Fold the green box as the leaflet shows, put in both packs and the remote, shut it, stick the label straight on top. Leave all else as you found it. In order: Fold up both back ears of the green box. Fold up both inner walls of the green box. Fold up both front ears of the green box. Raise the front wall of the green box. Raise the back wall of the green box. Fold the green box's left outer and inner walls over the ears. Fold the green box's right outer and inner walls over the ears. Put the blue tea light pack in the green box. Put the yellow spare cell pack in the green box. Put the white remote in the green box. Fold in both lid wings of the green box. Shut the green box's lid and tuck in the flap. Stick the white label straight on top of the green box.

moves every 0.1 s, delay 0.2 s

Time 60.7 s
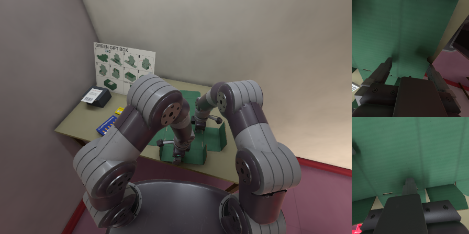C553 R530675357500600500510500599000e538564314 L500670326488599511488509401094e488550300 E506553

L504463528506500494500
L504467534510500494500
L503481538510500493500
L503498536507500492500
L502517524500500495500
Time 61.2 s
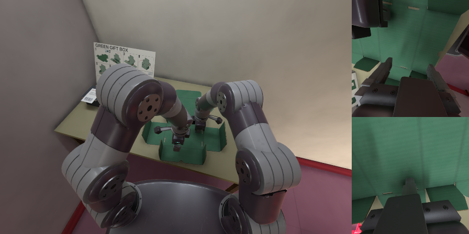C553 R530675358500600500510500600000e538564314 L502656340498598522489521403094e479542296 E506553

L501532509494500499500
L500539501488500501500
L500538499484500502500
L500531498484500501500
R500503500499500501540 L501522497487500500500
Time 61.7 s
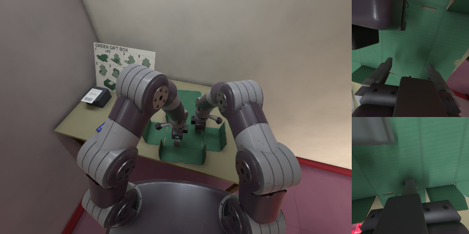C553 R530675357500600500510500600000e538564314 L502670346501600508489508401094e483553311 E506553

R501494513500500501540 L500512498493500500500
R502485529500500500540
R504486542500500500540
R505495545500500500540
R504500530500500500525
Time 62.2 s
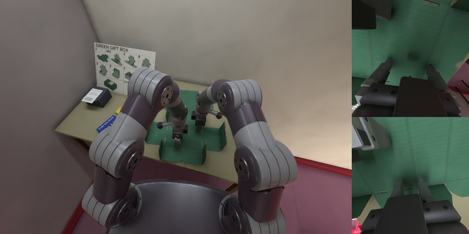C553 R531671368500600500510500599069e539567318 L502674346501600499490499401093e484558317 E506553

R502500512
hold
hold
hold
hold
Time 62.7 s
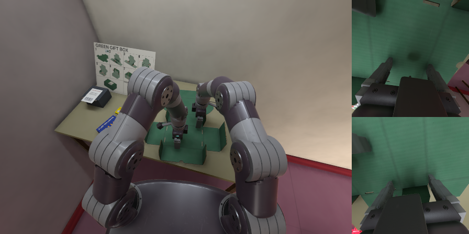C553 R532671375500600500510500600094e540571322 L502674346500600500490500401092e484557316 E506553

hold
R500501501
hold
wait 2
R498498484500501500500 L499498498498501501500
R495497466500502500500 L498487495500502502500
